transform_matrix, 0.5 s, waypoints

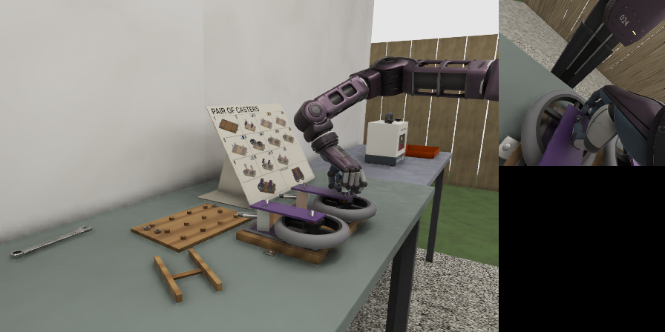R 433 -82 76, 0 0 -100, -94 35 0, 11, tips 15 23 90, 15 56 92, 6 36 62, -8 33 55, -18 33 50. Base. Camera 371 726 307, 34 -92 -21, -94 -35 1
matrix: -0.346 -0.938 0.000 0.433 -0.938 0.346 -0.001 -0.082 0.001 0.000 -1.000 0.076; gripper: 0.011; thumb: 0.015 0.023 0.090; index: 0.015 0.056 0.092; middle: 0.006 0.036 0.062; ring: -0.008 0.033 0.055; little: -0.018 0.033 0.050
base: 0.000 0.000 0.000

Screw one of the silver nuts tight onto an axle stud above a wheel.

matrix: -0.348 -0.938 0.002 0.433 -0.937 0.348 -0.004 -0.081 0.003 -0.003 -1.000 0.076
